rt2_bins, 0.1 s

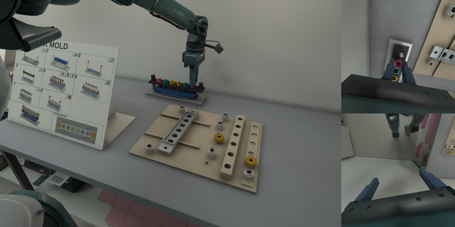R 317 -153 492, 0 0 -100, 0 100 0, 110. L 273 728 86, 0 0 -100, -33 -94 0, 21. Base. Camera 246 -42 425, -7 84 -54, 100 8 0

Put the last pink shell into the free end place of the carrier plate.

0 128 128 128 128 128 128 0 128 128 125 128 128 128 219 128 128 128
